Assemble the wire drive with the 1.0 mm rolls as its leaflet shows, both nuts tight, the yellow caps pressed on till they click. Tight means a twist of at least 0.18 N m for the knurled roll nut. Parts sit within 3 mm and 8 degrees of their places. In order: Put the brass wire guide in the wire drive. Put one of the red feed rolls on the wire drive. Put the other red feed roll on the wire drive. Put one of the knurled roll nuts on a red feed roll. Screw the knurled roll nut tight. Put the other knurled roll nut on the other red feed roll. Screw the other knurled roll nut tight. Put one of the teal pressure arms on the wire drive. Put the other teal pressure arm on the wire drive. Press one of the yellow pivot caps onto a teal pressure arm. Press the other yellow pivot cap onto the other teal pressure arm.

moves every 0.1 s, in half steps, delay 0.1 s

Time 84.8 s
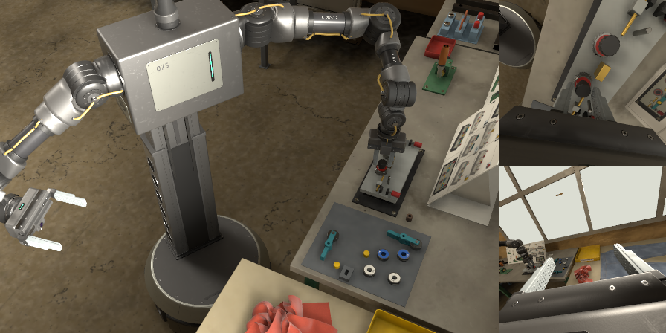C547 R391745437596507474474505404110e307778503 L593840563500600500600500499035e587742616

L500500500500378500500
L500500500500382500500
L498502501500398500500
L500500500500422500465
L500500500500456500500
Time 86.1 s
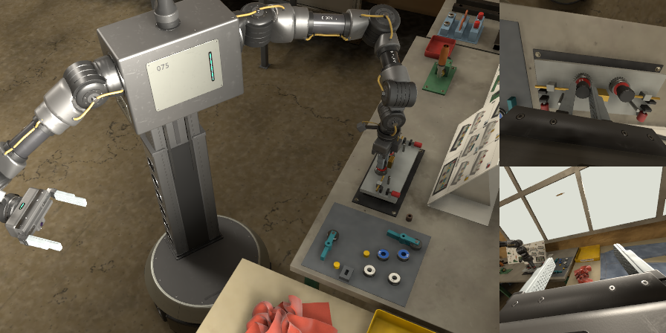C547 R391745437596507474474505404110e307778503 L593840563500600500557500582025e587743617

L499500498498602501500e502488496
L499500498498614501500
L499500498498622501500
L499500498500622500500
L499500498501622502500
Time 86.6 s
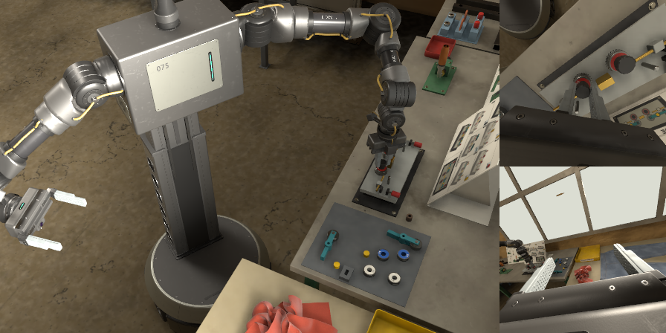C547 R391745437596507474474505404110e307778503 L593840563501600500600499504025e588742616

L499500498501624502500
L499500498501622502500e501490494
L499500498498622501500
L499500498501624502500
L499500498501622502500
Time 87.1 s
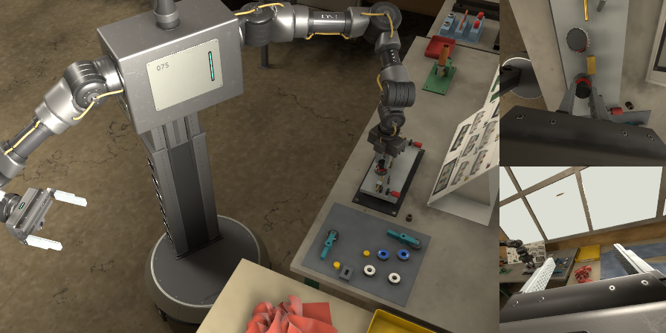C547 R391745437596507474474505404110e307777503 L593840563500600500552500415025e588740615

L499500498500624500500
L499500498500624500500e501492494
L499500498500622500500
L499500498501622502500
L499500498501624502500e501492494
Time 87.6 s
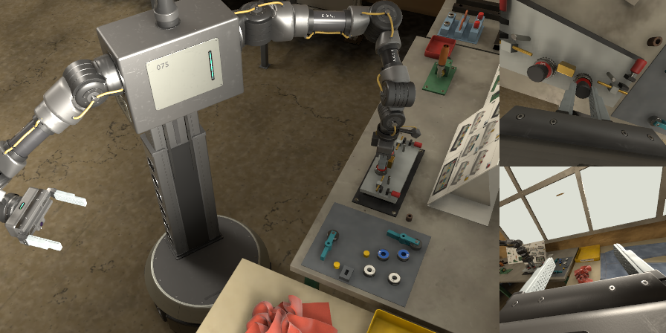C547 R391745437596507474474505404110e308777503 L593840563500600500451500413025e588739615

L499500498500624500500
L499500498500624500500
L499500498500624500500e500490497
L499500498500622500500
L499500498500622500500
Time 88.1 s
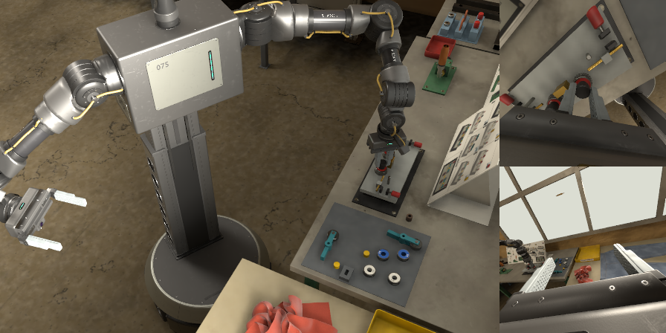C547 R391745437596507474474505404110e307777503 L593840563500600500400500501025e588736613

L499500498500622500500
L499500498500620500500e503490490
L499500498500602500500
L499500498500578500510
L499500498500544500500
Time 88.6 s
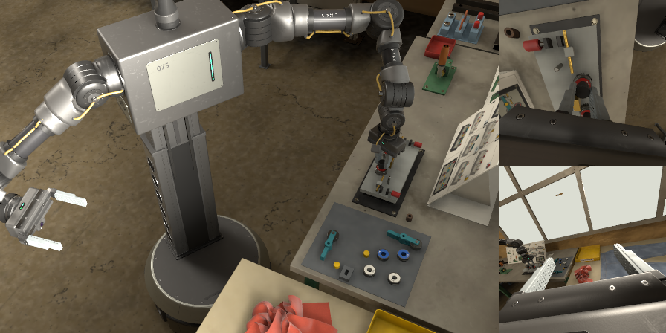C547 R391745437596507474474505404110e307778503 L593840563500600500439500579025e588735613

L499500498500518500500
hold
L501500502500494500500
L501500502500464500500
L501500502500430500500
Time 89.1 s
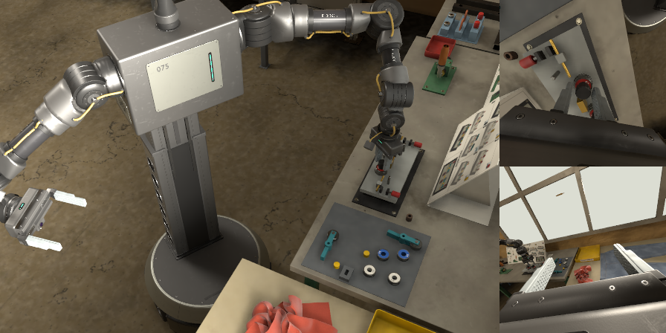C547 R391745437596507474474505404110e307778503 L593840563500600500455500589035e588735612

L500500500500400500500
L500500500500384500500e500502500
L500500500500378500500
L500500500500378500500
L500500503500378500500
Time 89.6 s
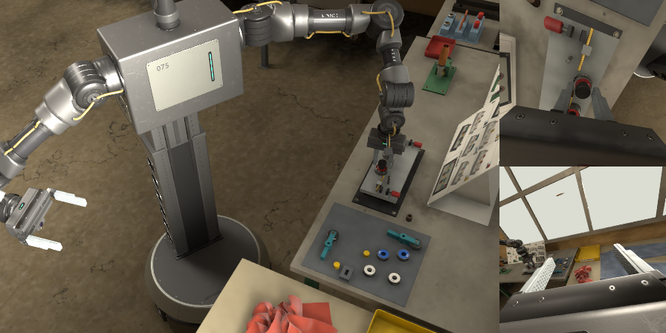C547 R391745437596507474474505404110e307778503 L593840563500600500402500517035e588736613

L500498500500376500500
L500500500500376500500
L500500500500378500500e500504500
L500500500500378500500
L500500500500376500500
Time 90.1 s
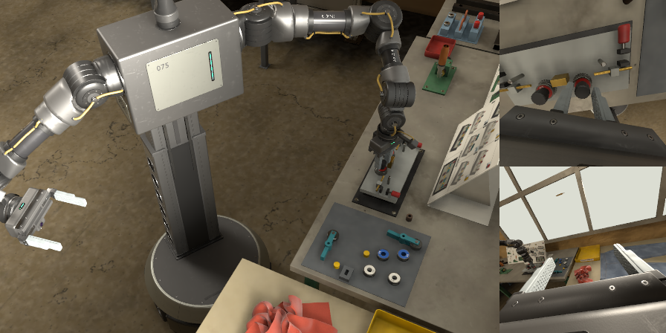C547 R391745437596507474474505404110e307777503 L593840563500600500437500423035e588738614

L500500500500376500500
L500500500500376500500
L500500500500376500500e500504500
L500500500500378500500
L500500500500378500500
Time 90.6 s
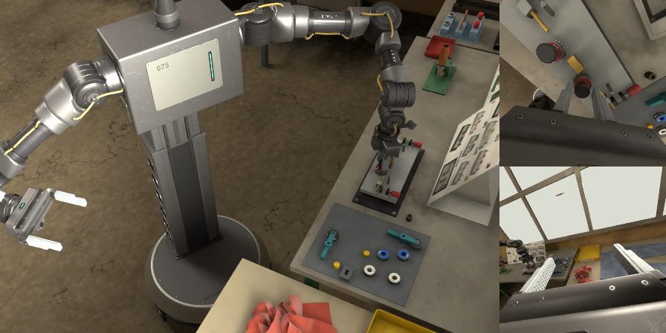C547 R391745437596507474474505404110e307778503 L593840563500600500538500407035e588740615

L500500500500378500500
L500500500500376500500
L498500501501378502500e500500500
L498500501501376502500
L500498500500378500500
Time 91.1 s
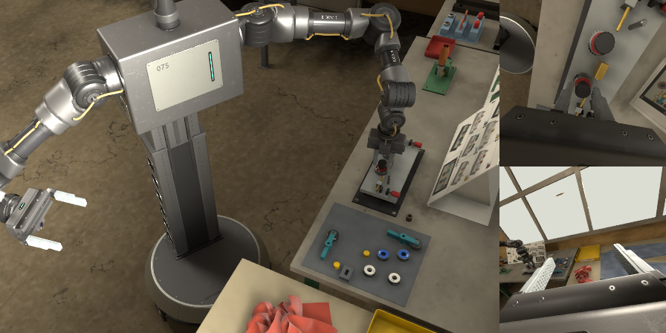C547 R391745437596507474474505404110e307778503 L593840563500600500599500488035e588741616

L500500500500378500500
L500500500500382500500
L500500500500398500500
L500500500500420500493
L500500500500454500500
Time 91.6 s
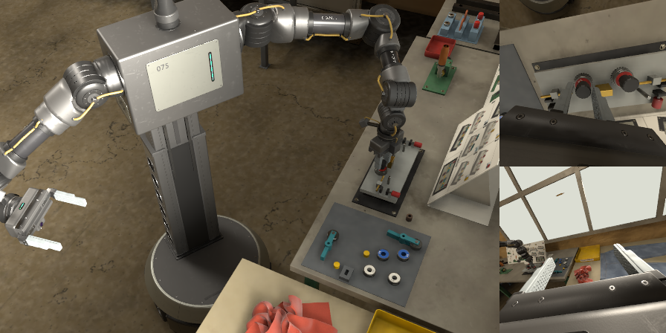C547 R391745437596507474474505404110e307778503 L593840563500600500571500570035e587743617

hold
hold
L500500500500502500493
hold
hold
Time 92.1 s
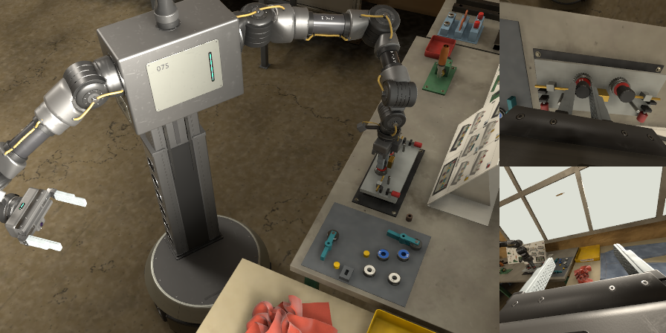C547 R391745437596507474474505404110e307778503 L593840563500600500556500583025e587744617

hold
L499500498500500500493
L499500498500500500504
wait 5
L499500498500534500500e500494497
L499500498500570500500
L499500498500600500500
L499500498500614500500
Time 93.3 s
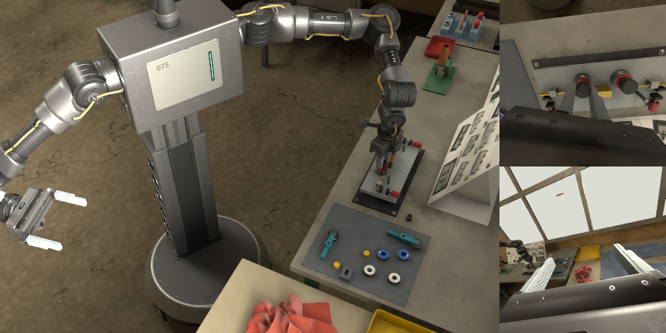C547 R391745437596507474474505404110e307777503 L593840563500600500584500555025e587743616

L499500498500620500500e502488496
L499500498500622500500
L499500498500620500500
L499500498500620500500
L499500498500620500500
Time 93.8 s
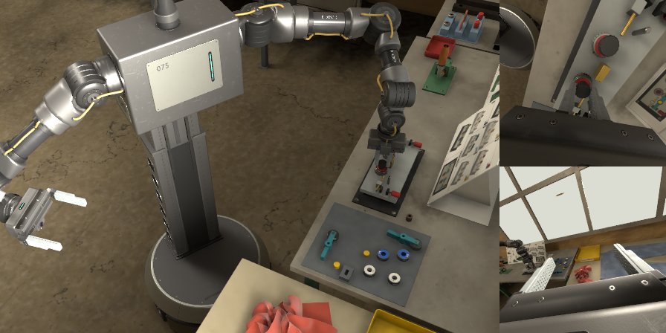C547 R391745437596507474474505404110e307778503 L593840563500600500590500456025e588741616

L499500498500620500500
L499500498500620500500e501492494
L499500498500620500500
L499500498501620502500
L499500498501620502500
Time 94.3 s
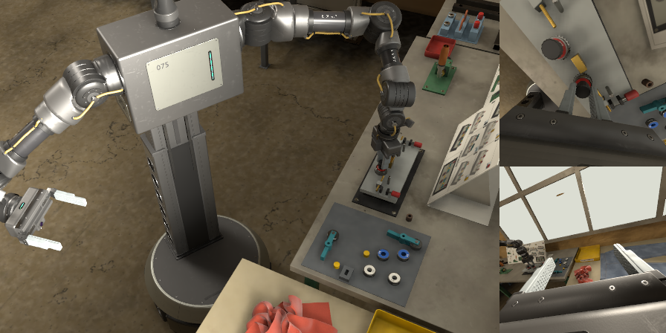C547 R391745437596507474474505404110e307777503 L593840563500600500509500400025e588740615

L499500498500620500500e503490490
L499500498500620500500
L499500498500620500500
L499500498500620500500
L499500498500618500500
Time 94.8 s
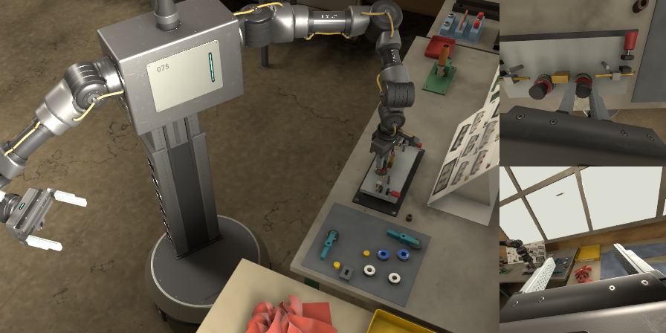C547 R391745437596507474474505404110e307778503 L593840563500600500419500442025e588738614

L499500498500618500500e501490492
L499500498500610500500
L499500498500598500500
L499500498500590500500
L499500498500582500504
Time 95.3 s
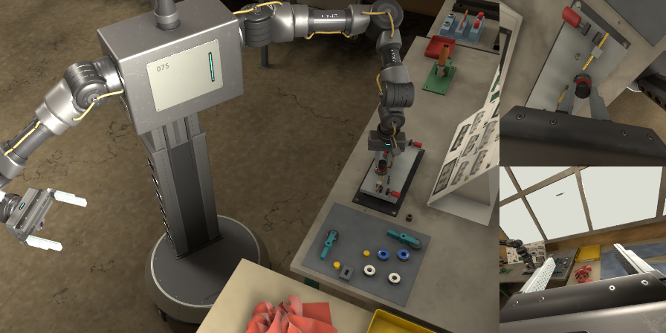C547 R391745437596507474474505404110e307778503 L593840563500600500404500527026e588736613

L500500500500572500500
L501500502500560500500
L501500502500536500500
L500500500500516500500
hold
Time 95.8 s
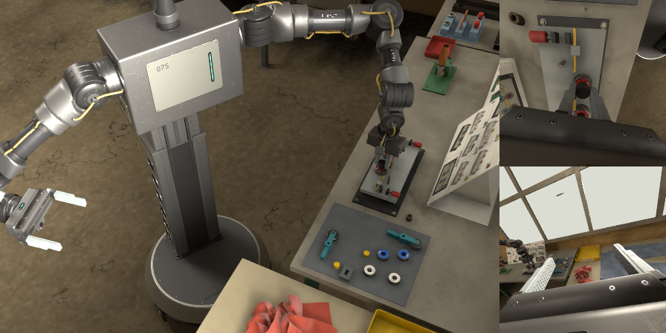C547 R391745437596507474474505404110e307778503 L593840563500600500422500562026e588736613

L500500500
hold
hold
hold
L500500500500502500510
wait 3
L500488497500498500500
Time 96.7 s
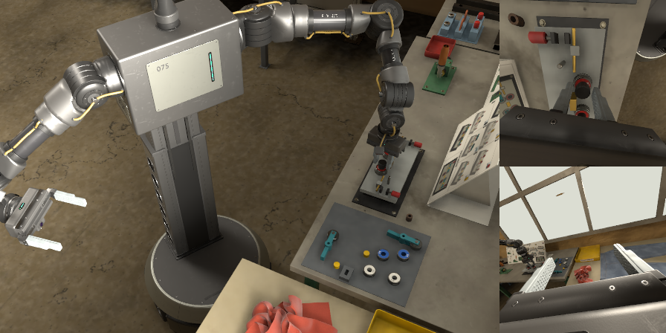C547 R391745437596507474474505404110e307778503 L593840563500600500422500563036e588736613

L501466492500494500500
L504456468500476500500e500478483
L507466435500450500500e501484444
L512482409500430500504e500496416
L513498399501422502500e497506401
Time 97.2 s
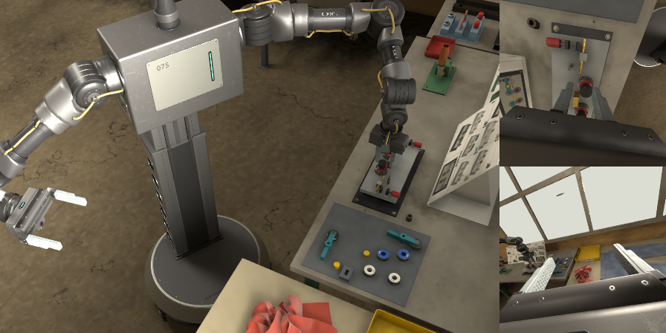C547 R391745437596507474474505404110e307778503 L594833555500600500410501543036e588733604

L513506396500422500500
L513508399500422500500
L511510400500422500500
L512512402499422498500
L513516399499422498500
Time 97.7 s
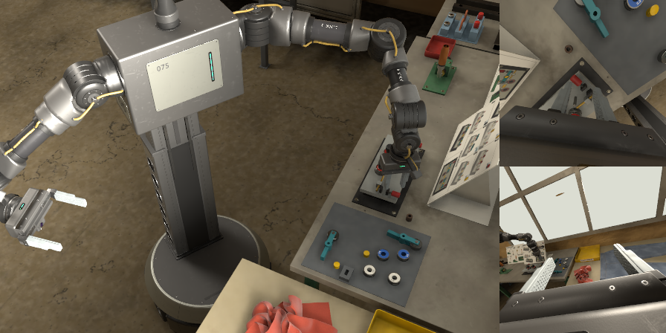C547 R391745437596507474474505404110e307778503 L597834532499600500401499484040e586736584

L514522401499422498500
L511532407500428500500
L510544418502436499500e425546384
L509550431502446499500e409552386
L508554450500462497500e410560405
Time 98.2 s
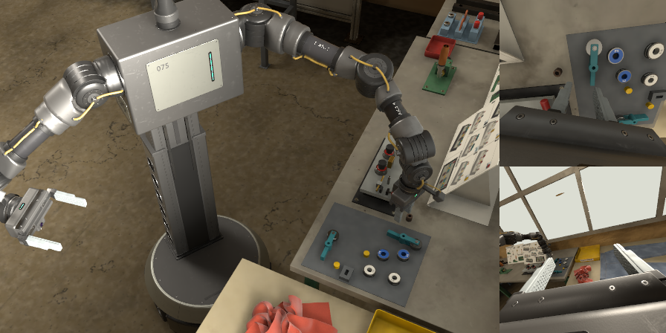C547 R391745437596507474474505404110e307778503 L600843506499600501435499424040e568749550

L506550471499478496500e424566437
L506532488e451548471
hold
hold
hold
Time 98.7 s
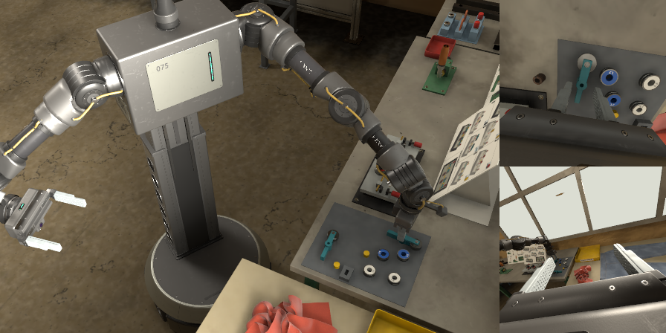C547 R391745437596507474474505404110e307778503 L601851501500600500446500416040e557758541

hold
L502514499
L503524500500502500500
L501530502
L502524499
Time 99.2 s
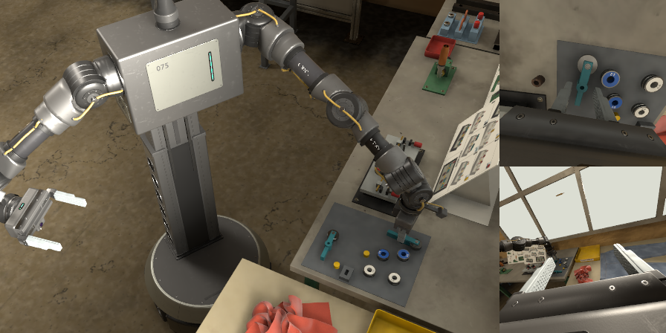C547 R391745437596507474474505404110e307778503 L601853501500600500446500416040e555761541

L500516500
hold
hold
L500500500500500500460
hold
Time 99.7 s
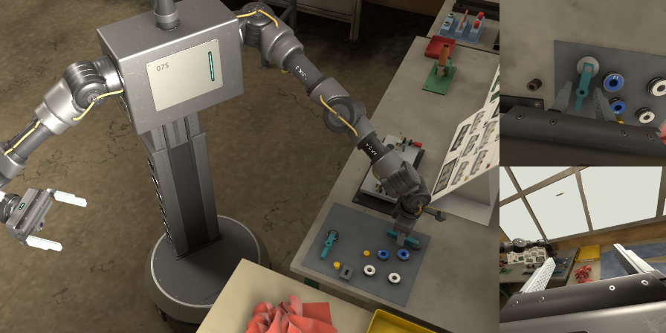C547 R391745437596507474474505404110e307778503 L601856501500600500445500416040e554764541

hold
hold
hold
hold
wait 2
L501474502
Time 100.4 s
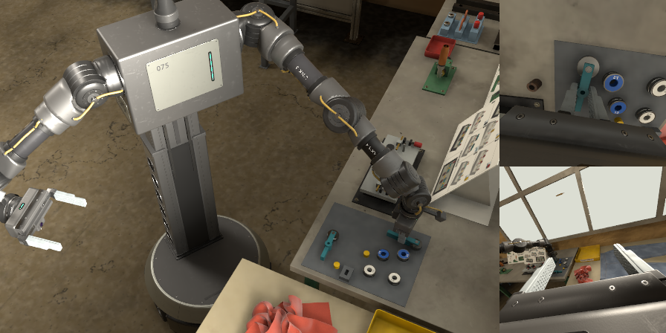C547 R391745437596507474474505404110e307778503 L601856501500600500445500416021e554764541

L502452506500502500500
L504438519500508500500
L503438535501516502500
L508434544498524501500
L513438568498536501500
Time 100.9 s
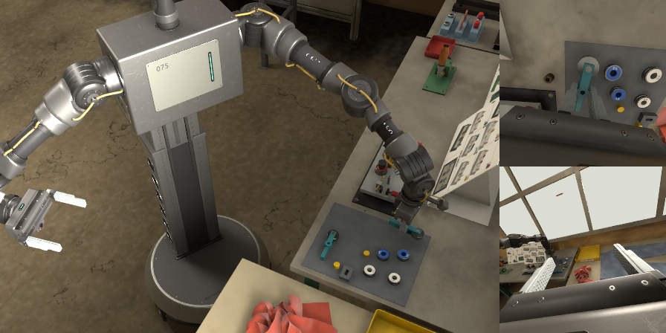C547 R391745437596507474474505404110e307778503 L602843506500600500437500422021e569750552

L516444595498548501500e587434625
L518456616501556502500e570440629
L518466623501560502500
L519478627501562502500
L522482628501564502500
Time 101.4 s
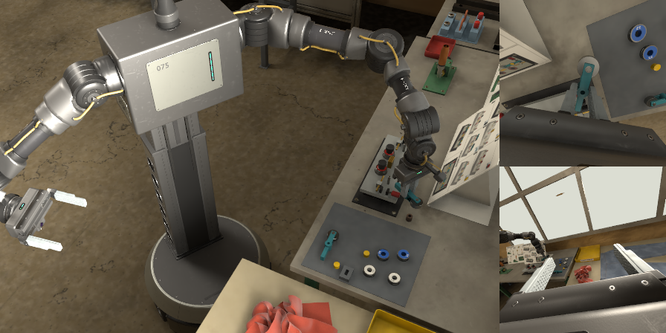C547 R391745437596507474474505404110e307778503 L607833533501600500409500459021e585736584

L522488631501564502500
L522486628501564502500
L521488626500562500500
L521490626500562500500
L518496623500562500500
